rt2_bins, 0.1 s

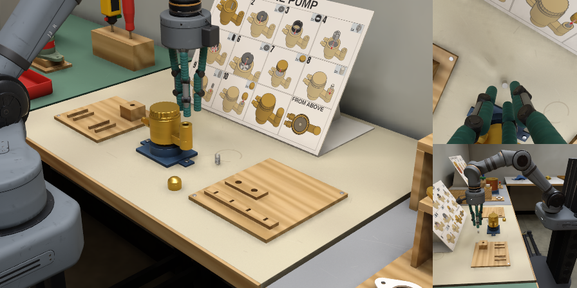R 563 161 64, 0 0 -100, 94 -33 0, 25. Camera -300 -847 633, 61 65 -44, 73 -69 -1

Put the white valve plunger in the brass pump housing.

0 128 128 126 128 128 128 206
